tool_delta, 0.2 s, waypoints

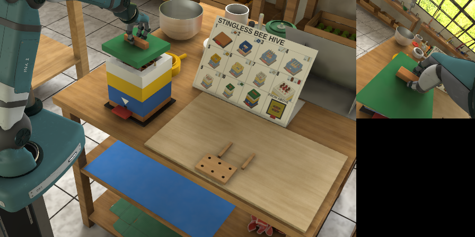R -117 765 1287, -10 99 10, 65 -1 76, 16, tips 15 29 124, 21 60 126, 4 61 125. Base. Camera 1053, 2 66 75, 100 -4 0

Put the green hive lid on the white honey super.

R501500499500500500486t503523492i499484494m500494498 B535501531
